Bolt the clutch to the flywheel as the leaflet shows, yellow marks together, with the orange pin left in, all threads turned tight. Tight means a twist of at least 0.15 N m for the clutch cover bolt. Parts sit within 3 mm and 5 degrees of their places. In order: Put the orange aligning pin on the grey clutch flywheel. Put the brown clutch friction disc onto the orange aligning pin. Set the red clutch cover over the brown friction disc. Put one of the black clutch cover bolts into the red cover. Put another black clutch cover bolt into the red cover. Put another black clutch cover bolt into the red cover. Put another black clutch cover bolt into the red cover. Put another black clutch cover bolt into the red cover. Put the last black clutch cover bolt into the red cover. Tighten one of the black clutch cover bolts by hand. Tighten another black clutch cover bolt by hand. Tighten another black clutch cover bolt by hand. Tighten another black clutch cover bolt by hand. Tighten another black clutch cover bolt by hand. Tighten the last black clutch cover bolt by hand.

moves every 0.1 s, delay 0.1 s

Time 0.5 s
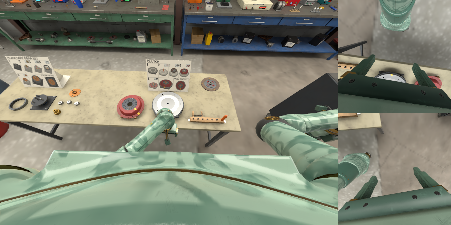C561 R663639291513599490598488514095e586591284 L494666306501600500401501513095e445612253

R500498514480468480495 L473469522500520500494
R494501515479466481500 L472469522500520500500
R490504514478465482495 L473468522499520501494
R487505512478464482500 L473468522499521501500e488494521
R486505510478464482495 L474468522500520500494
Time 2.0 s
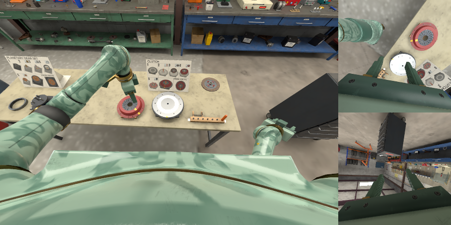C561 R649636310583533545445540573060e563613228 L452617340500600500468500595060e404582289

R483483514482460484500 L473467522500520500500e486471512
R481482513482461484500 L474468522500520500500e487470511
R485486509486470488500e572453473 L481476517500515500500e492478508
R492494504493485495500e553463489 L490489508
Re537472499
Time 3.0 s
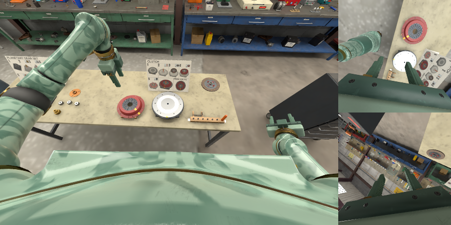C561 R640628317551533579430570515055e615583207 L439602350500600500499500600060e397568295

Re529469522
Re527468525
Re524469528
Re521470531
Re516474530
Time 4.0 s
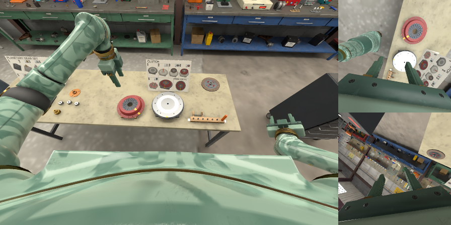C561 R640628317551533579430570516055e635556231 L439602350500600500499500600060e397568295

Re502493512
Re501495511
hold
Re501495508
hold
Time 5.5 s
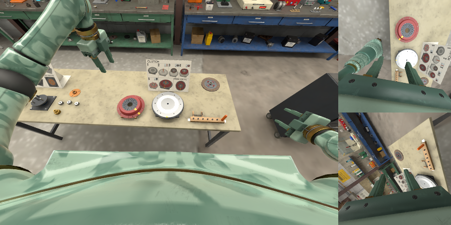C561 R626614309498565576483575436050e635516231 L428589360500600500529500596060e395556299

R483481462477467487500
R486484462480472489500e488488457
R487485462481473490500e490497460
R484484460480468491500e490494472
R485481457479463490500
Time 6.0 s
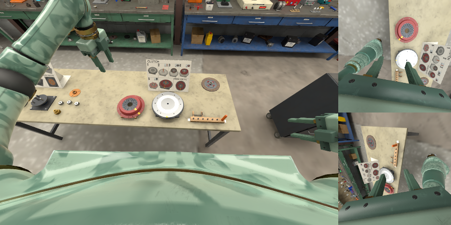C561 R620606291483587546532549419050e630507217 L428589360500600500528500596060e395556299

R488478461481460488500
R495476469483460487500
R503476479486462486500
R510476488489466486500
R513478495493473487500
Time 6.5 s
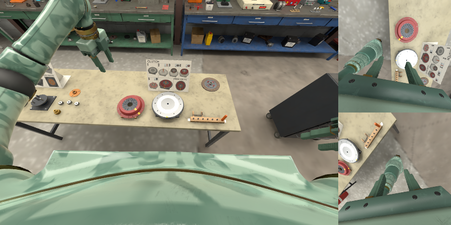C561 R618594275489599507586513450050e625498212 L428589360500600500528500596060e395556299

R512483499496481490500
R507491501498490494500
R502496500
hold
hold
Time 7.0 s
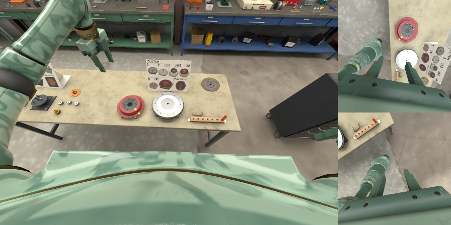C561 R621588275500600500596500471050e623495213 L428589360500600500528500596060e395556299

R500500500
B502499501
B506498504
B510497507
B513496509
B517495512
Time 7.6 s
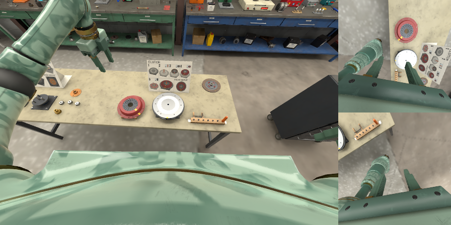C561 R621588275500600500596500471050e623495214 L428589360500600500528500596060e395556299

B521494514
B524493516
B527492518
B529492520
L500500501 B530491521
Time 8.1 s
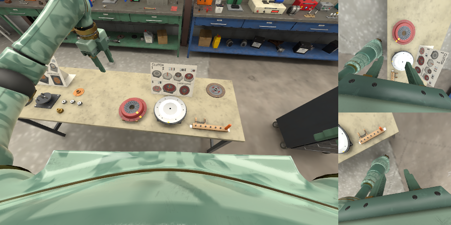C561 R621588275500600500596500471050e623495213 L428589360500600500528500596060e395556299

B532491521
B532491521
B532491522
B532491522
B530491520
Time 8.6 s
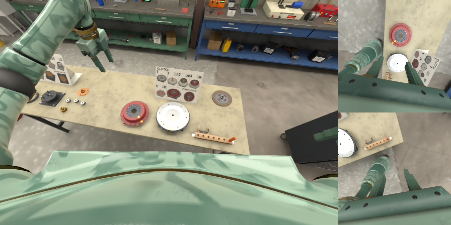C561 R621588275500600500596500471050e623495213 L428589360500600500528500596060e395556299

B528492519
B526492518
B523493516
B520494514
B517495511
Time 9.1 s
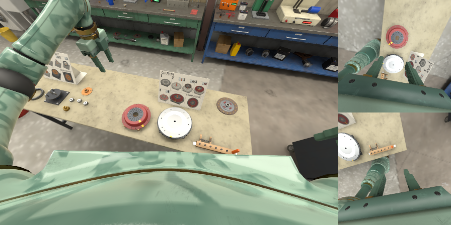C561 R621588275500600500596500471050e623495213 L428589360500600500528500596060e395556299

B513496508
B509498506
B505499503
hold
hold
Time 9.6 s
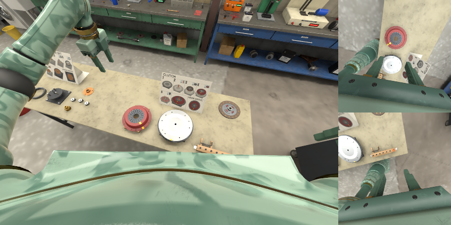C561 R621588275500600500596500471050e623495213 L428589360500600500528500596060e395556299

hold
hold
hold
hold
hold
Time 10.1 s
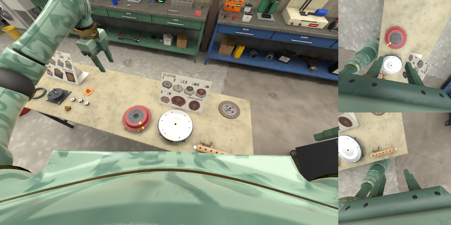C561 R621588275500600500596500471050e623495213 L428589360500600500528500596060e395556299

hold
hold
R500502500 L500501500
R500505500e498501503 L500505500e497500500
R500508500e496502504 L500509500e496502500
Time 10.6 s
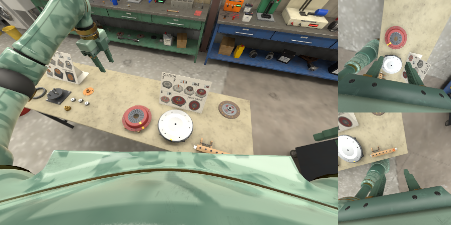C561 R621588275500600500596500471050e623494214 L428589360500600500528500596060e395555299

R500511500e496505504 L499511500e496506500
R499514499e497509503 L500514500e497509500
R500518499e498514503 L500518499e497513500
R500521499e498516503 L500520499e497516499
R500524500e499518505 L500524500e498518499
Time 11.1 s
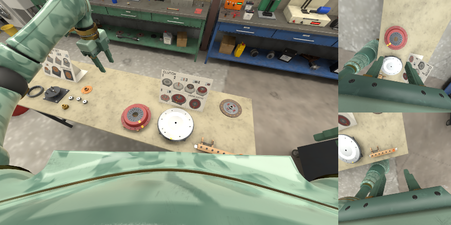C561 R622588275500600500596500471050e621490215 L428589359500600500529500596060e393552299

R500526500e500519506 L500527500e498520499
R500523500e499519504 L500523500e498519500
R500522500e498519502 L500521500e499519500
R500522499e498520502 L500521500e499520500
R500523499e499521502 L500524499e499521500
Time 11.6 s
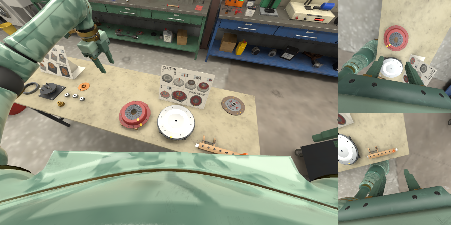C561 R622589275500600500596500471050e621489217 L428590359500600500528500596060e392550298

R500523500e499520502 L500523499e498521500
R500522500e499520502 L500522500e499520500
R500520500e499519501 L500520500e499519500
R500519500e498518501 L500519500e499518500
R500521500e499519502 L500521499e499519500
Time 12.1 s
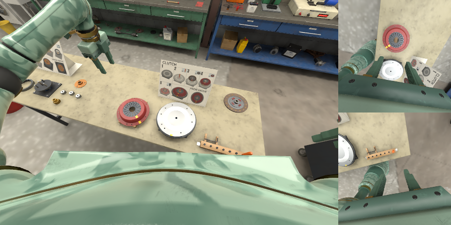C561 R622590274500600500596500471050e620489218 L428590359500600500528500596060e392550298

R499521499e499520502 L499521499e499520500
R499520499e499519501 L499520500e499519500
R500519500e498518501 L500520500e499518501
R500520500e498519502 L500520500e499519501
R500522500e499520502 L500522500e499521501
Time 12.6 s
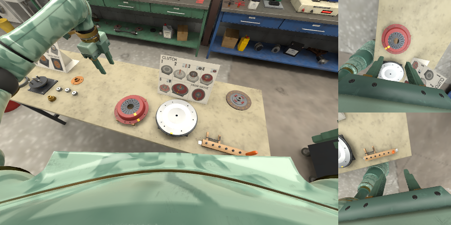C561 R621590274500600500596500471050e620487218 L428591358500600500528500596060e391548297

R500522500e499520502 L500522500e499520501
R500521499e498520502 L500521499e498520501
R500520499e498519501 L500520499e498520501
R500520500e498519502 L500520500e499520501
R500522500e499520503 L500522500e499520501
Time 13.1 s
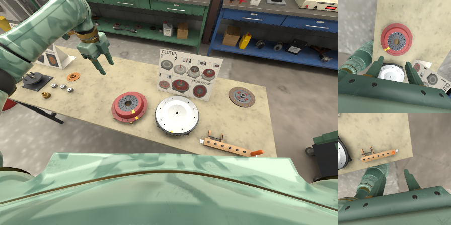C561 R621590273500600500596500471050e619487218 L428590357500600500529500596060e390549297

R500522500e499520502 L500522500e498520501
R500520500e498519502 L500520500e498520501
R500519499e497519502 L500519500e498519501
R500521499e498519502 L500521499e498520501
R500521500e498519502 L500521499e498520501
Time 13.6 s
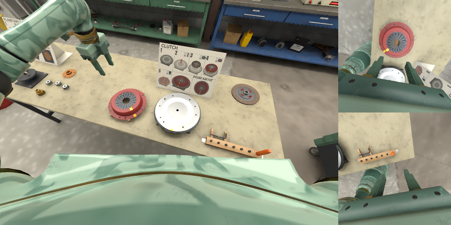C561 R621590271500600500596500471050e618486218 L428590356500600500528500596060e389548296

R500521500e498520503 L500522500e498521502
R500521500e498520502 L500521501e498520502
R500521500e498520503 L500522500e498520502
R500520500e498519503 L500521499e498520502
R500520499e498518503 L500520499e498520502
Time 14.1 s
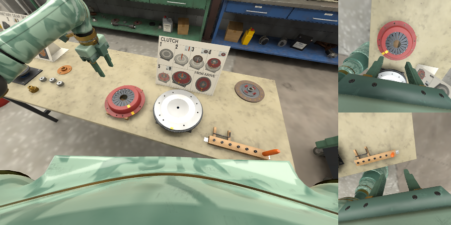C561 R621590269500600500596500471050e617485217 L428591354500600500528500596060e388548294

R500520499e498518503 L499519500e498518502
R500518500e497517503 L500518500e497517502
R499518500e497518503 L500518500e497518502
R499520500e497518503 L500520499e497519502
R500520500e497519503 L500520500e497519502
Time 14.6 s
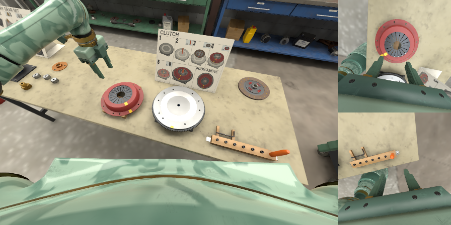C561 R621589267500600500596500471050e615482215 L428590351500600500529500596060e387546293

R501520499e497518503 L500520500e497519502
R500520499e496517503 L500519499e497518502
R500517499e495517502 L500517499e497517502
R500514500e493516500 L500514500e497515503
R500510500e494512500 L500510500e497511502
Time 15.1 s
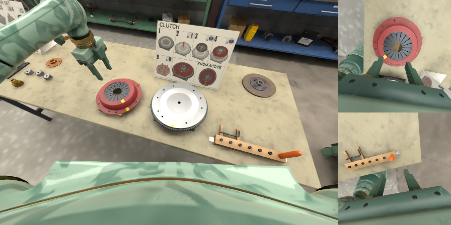C561 R621589263500600500596500471050e613481213 L428590348500600500528500596060e385545290

R499507499e496507501 L500507499e498507501
R500503499
hold
hold
hold
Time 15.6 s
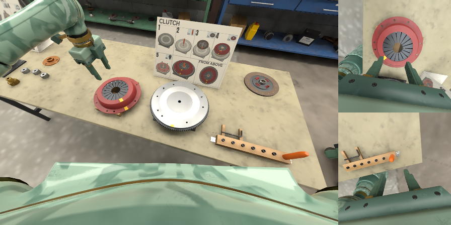C561 R621587262500600500596500471050e612481212 L428588347500600500528500596060e384544290

hold
R500502500
R500511503e510509504
R500522507e520519508
R500532511e526523517
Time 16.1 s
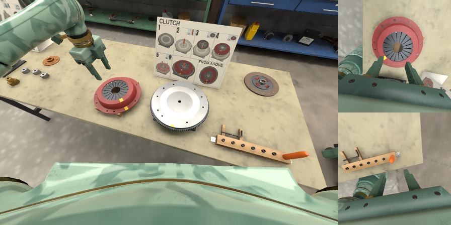C561 R621592264500600500596500471050e616484214 L428588347500600500528500596060e384544290

R501536512
R501534510
R500530507
R500528503
R500527501
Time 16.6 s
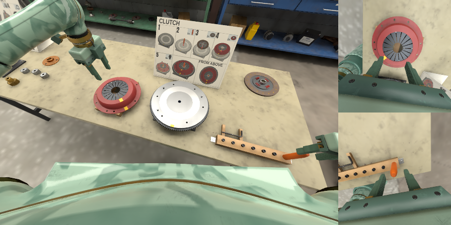C561 R622608268500600500596500471050e625494223 L428588347500600500528500596060e384544290

R500524500
R500519500500500500460
R499511500500500500460
R500504500500500499460
R500500499500500499479
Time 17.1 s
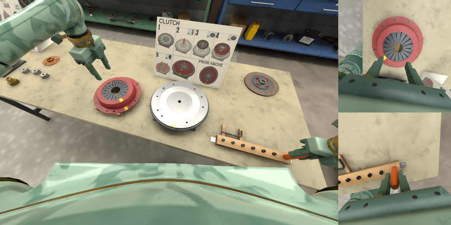C561 R621617268500600500596500471021e631503228 L428588347500600500528500596060e384544290

hold
hold
R501500500e501502496
Re503508489
Re504513483
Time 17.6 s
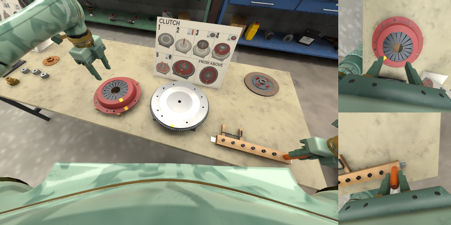C561 R621617268500600500596500471021e631504226 L428588347500600500528500596060e384544290

Re504516480
Re504516480
Re503516482
Re503516483
Re502517484
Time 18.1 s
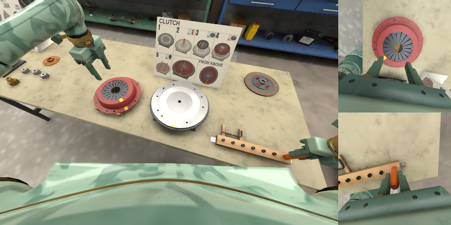C561 R621617268500600500596500471021e633511219 L428588347500600500528500596060e384544290

Re501517485
Re501517486
Re500517486
R500498500e500514487
R500489500e497507487
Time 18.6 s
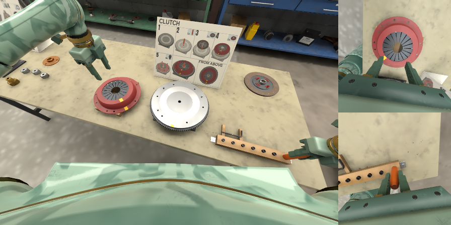C561 R621617268500600500596500471021e633519211 L428588347500600500528500596060e384544290

R500480501e496497488
R498475504e497494492
R496473510
R492472520
R488472531
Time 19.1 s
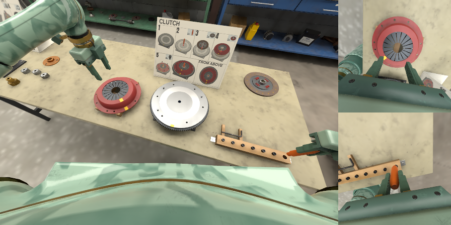C561 R620605273501600500596499471021e632520208 L428589347500600500528500596060e384544290

R484471542
R481472549
R478480553
R476488556
R472495555
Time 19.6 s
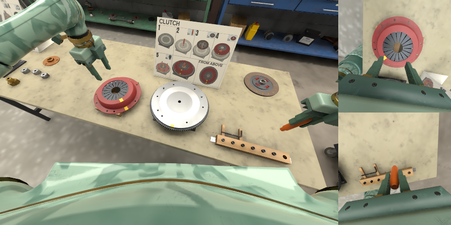C561 R611594295500600499596499471021e637527225 L428589347500600500528500596060e384544290

R467498552
R458499543e489532559
R448499533
R442499523
R440500516
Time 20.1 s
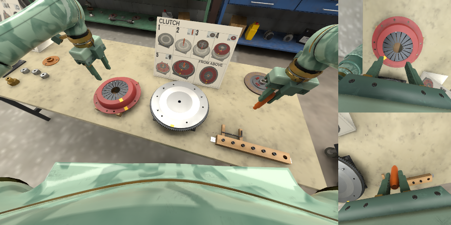C561 R590593317500600499596499471021e633545257 L428588347500600500528500596060e384544290

R439499513
R439499513
R438499513
R439500513
R440499512e459504540
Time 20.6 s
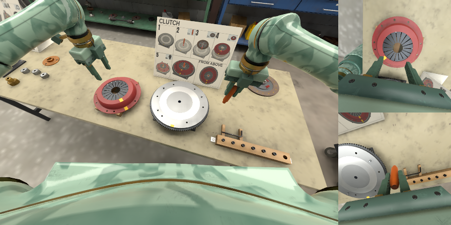C561 R558593324501600499596499471021e618549282 L428588347500600500528500596060e384544290

R439499512e454504538
R438499512e451502534
R441500512e450501529
R447503511
R455507509
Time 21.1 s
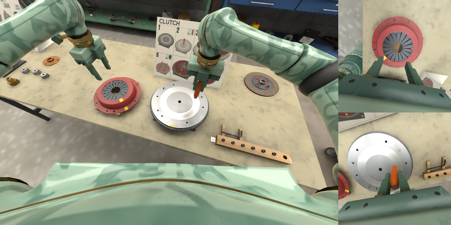C561 R526593330501600499596499471021e594550302 L428588347500600500528500596060e384544290

R466508507501499501500
R477508505
R489506503
hold
R500500500
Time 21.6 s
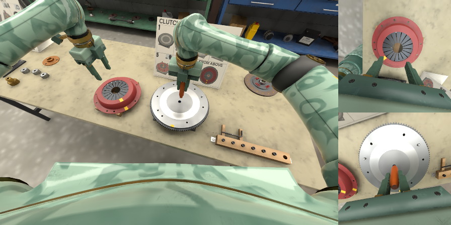C561 R513597333500600500596500471021e579552307 L428588347500600500528500596060e384544290

hold
hold
R500501499
R500503498
R500504498
R499505498
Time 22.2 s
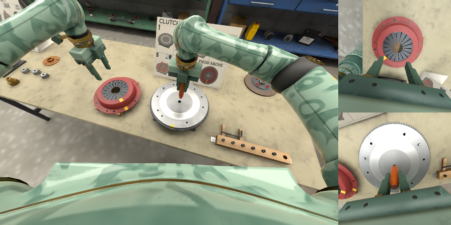C561 R513598333500600500596500471021e579553306 L428588347500600500528500596060e384544290

R499505498
R499505498
R500505498
R499505498e498507499
R499505498e498508499
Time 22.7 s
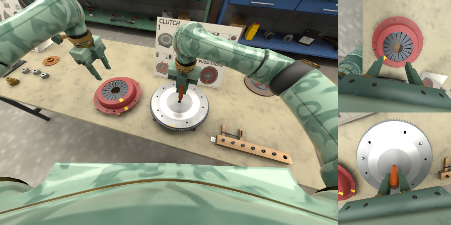C561 R512601332500600500596500471021e579555306 L428588347500600500528500596060e384544290

R499505498
R499505498
R499505498
R500506499
R500506499
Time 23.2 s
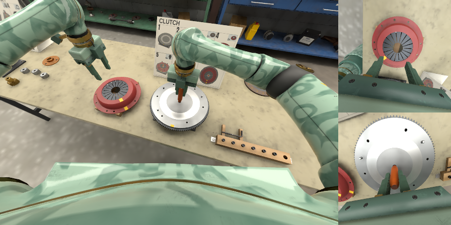C561 R512603331500600500596500471021e578557305 L428588347500600500528500596060e384544290

R500505500
R500505499
R500505499
R500505499
R500506499
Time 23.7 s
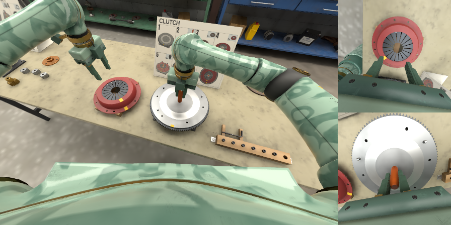C561 R512607331500600500596500471021e578560305 L428588347500600500528500596060e384544290

R500506499
R500505499
R500505499
R500506499
R500499500
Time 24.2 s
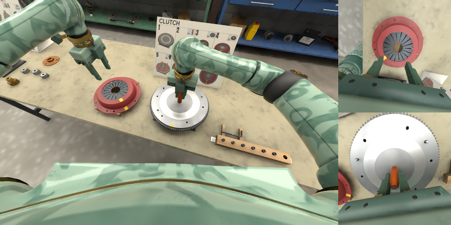C561 R512608332500600500596500471021e578561305 L428588347500600500528500596060e384544290

hold
hold
hold
hold
hold
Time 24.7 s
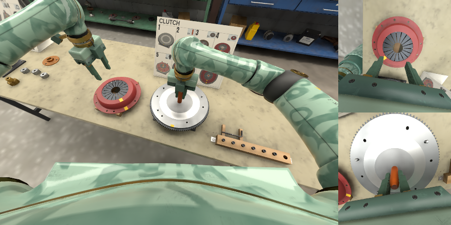C561 R512608331500600500596500471021e578561304 L428588347500600500528500596060e384544290

R500500499500500500529
hold
hold
hold
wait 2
R500493500
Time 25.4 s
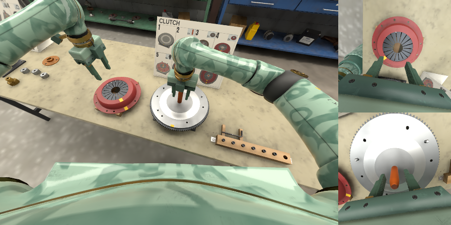C561 R512608331500600500596500471050e578561304 L428588347500600500528500596060e384544290

R500481499
R503469499
R509462500501500499500
R522467501503500499503e519477499
R542482503505500498500e535491490
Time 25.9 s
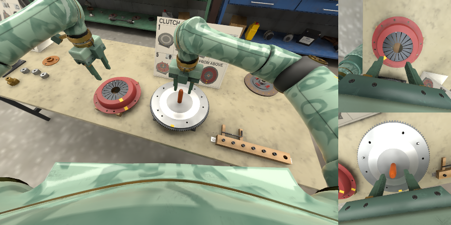C561 R514595332501600501596500471050e580552306 L428588347500600500528500596060e384544290

R558495504507501498505e547502480
R565501505508500497500e552506473
R566502506509500497503e550507468
R566504505509500497500e547508464
R567503505509500497500e545507460
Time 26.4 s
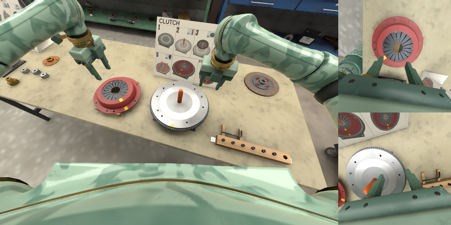C561 R544593334504599516596501471058e603552296 L428588347500600500528500596060e384544290

R567503505509500497500e540505458
R566503506508500496500e537502456
R566503507509501496500e531501456
R565504510509501497503
R564505514509500497500
